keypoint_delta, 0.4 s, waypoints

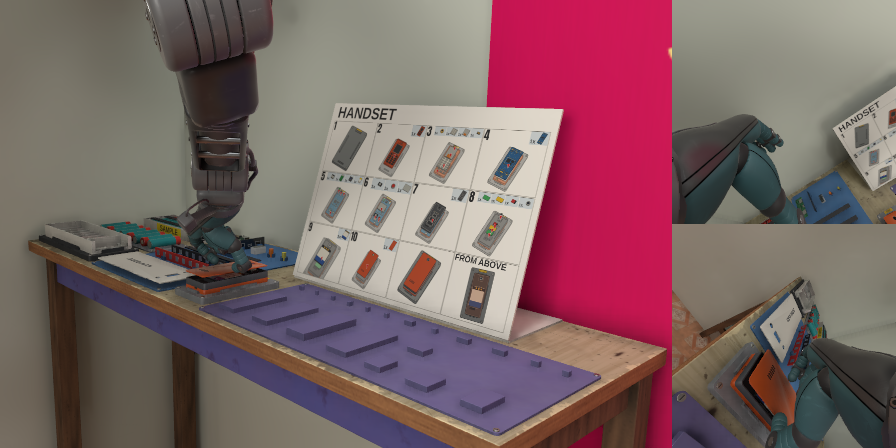R -161 264 1042, 36 87 35, -69 0 73, 28, tips 16 18 107, 16 77 108, 6 44 68, -10 41 61. L -176 -149 1178, 0 100 0, -72 0 -69, 96, tips 15 12 123, 21 -106 124, 4 -106 125, -13 -107 122. Base. Camera 296, 0 18 98, 100 -2 0

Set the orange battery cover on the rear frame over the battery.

R501503501490500510510500489t500502500i500496499m500500500r500500500 L500500500 B500500500
